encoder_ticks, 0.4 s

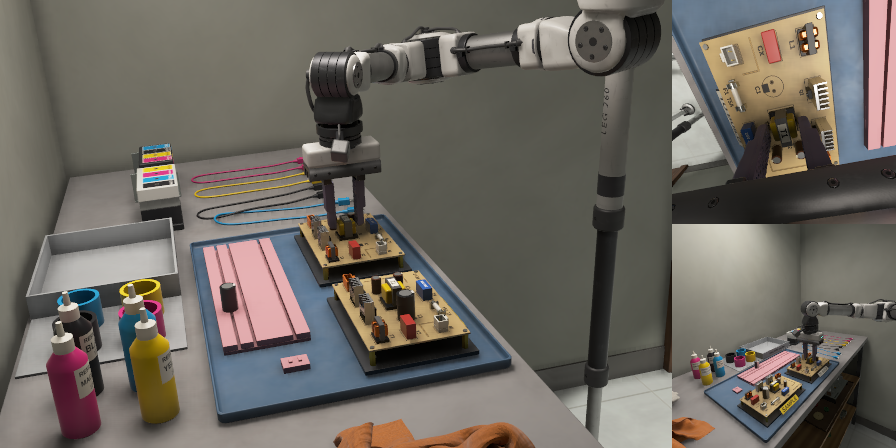R joints 67 81 -87 119 83 -97 144, 665 -60 65, 0 -1 -100, 100 -6 0, 32. Torso joints 664. Base. Camera 981 1039 490, -25 -90 -36, -95 29 -7
2810,2971,1056,3396,2994,945,3692,32,664,0,0,2048

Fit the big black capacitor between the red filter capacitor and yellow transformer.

2762,3042,1099,3352,3072,940,3701,32,667,0,0,2048
